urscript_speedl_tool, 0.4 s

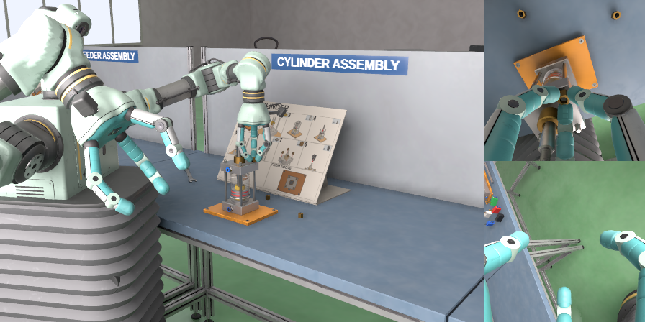R -118 197 670, 62 75 -24, -70 66 27, 86, tips 0 -51 147, 45 25 147, -45 25 147. L 28 338 1405, 0 100 1, 84 1 -54, 11, tips 0 13 148, 12 -8 148, -12 -6 148. Base. Camera 504, 0 24 97, 100 2 0

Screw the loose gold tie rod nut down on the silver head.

speedl(in_tool([0.000, 0.000, -0.001, 0.00, 0.00, 0.00]), a=5) # right
rq_move(100) # right
set_thumb([0.000, 0.000, 0.000]) # right
set_index([0.000, 0.000, 0.000]) # right
set_middle([0.000, 0.000, 0.000]) # right
speedl(in_tool([0.000, 0.000, -0.015, -0.01, -0.01, -2.11]), a=5) # left
rq_move(250) # left
set_thumb([0.000, 0.001, 0.000]) # left
set_index([-0.001, 0.001, 0.000]) # left
set_middle([0.002, -0.001, -0.002]) # left
set_base([0.000, 0.000, 0.000])
